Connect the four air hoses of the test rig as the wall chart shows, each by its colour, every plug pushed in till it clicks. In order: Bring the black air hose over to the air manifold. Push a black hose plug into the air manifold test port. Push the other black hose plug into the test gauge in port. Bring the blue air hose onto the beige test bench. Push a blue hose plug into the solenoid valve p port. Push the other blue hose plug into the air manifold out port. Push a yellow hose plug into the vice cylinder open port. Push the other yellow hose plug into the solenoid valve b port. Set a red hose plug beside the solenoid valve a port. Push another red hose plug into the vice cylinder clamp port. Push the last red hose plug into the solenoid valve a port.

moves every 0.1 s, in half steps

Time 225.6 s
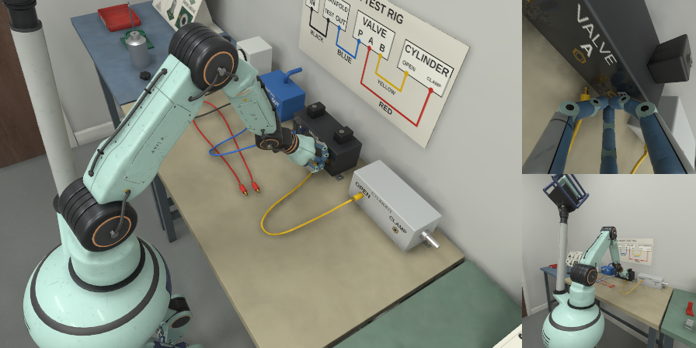C546 R550715472567569527565463434004t500489646i508505646m491505646e475598423

R503498501t500503501i497499501m503498501
Rt500505500i496498500m505497500
Rt500505500i496497500
Rt500502499i497498498m504498498
Rt500507497i491495495m509495495
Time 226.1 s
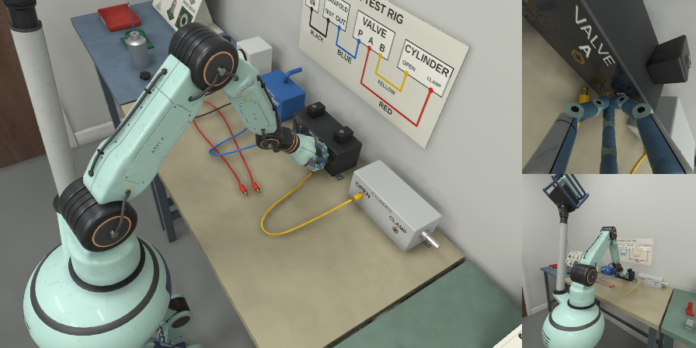C546 R550715472567569527565463434000t500492647i507504648m493504648e475598423

R497500499t500509495i489494493m512493493
R492500496t500505497i493496496m508496495
R484496491t500499499i499500498m501500498
R472480480500494500500t500485500i513507500m487508499
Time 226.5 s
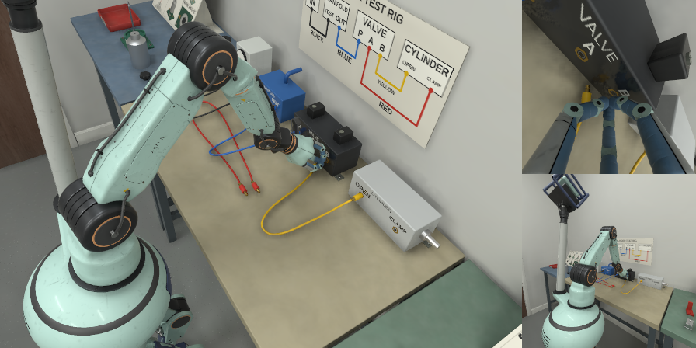C546 R549715471567569527565463434000t500492647i506504647m494503647e474597423

R462466471500484500500t500485500i513508500m487508500
R461462467502478499500m488507500
R469468471501474497500
R479476477501468497500
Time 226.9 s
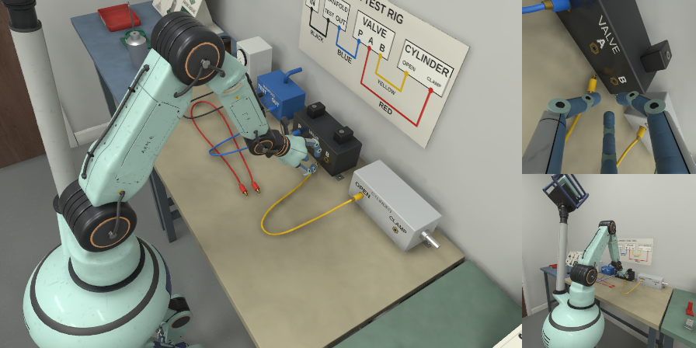C546 R541707465563568538574462444028t500477647i519511647m481511647e469588414

R489486481502464499500
R499500485502460499500
R507512489501458497500
R511524494502460499500
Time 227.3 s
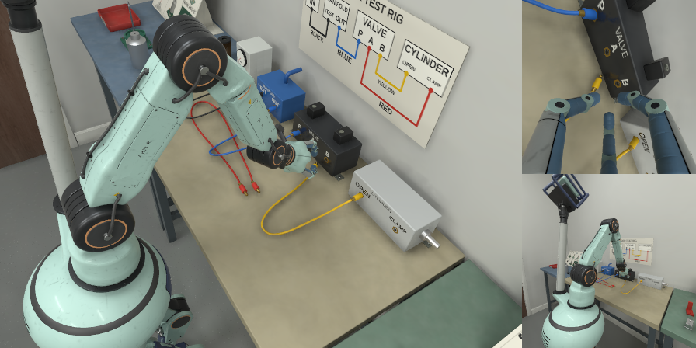C546 R539707462550566555586462467029t500477647i519511647m480511647e472588407

R509532497502466499500
R502540495500472500500
R498538494500478500500
R499524498502488499500
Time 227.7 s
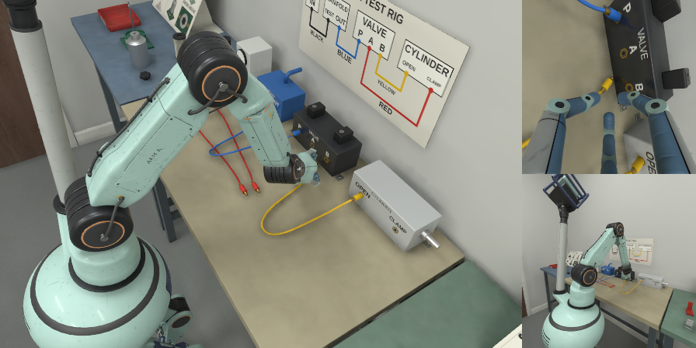C546 R540713462538566565591462484029t500477647i519511647m480511647e481594406

R502510499
hold
hold
hold
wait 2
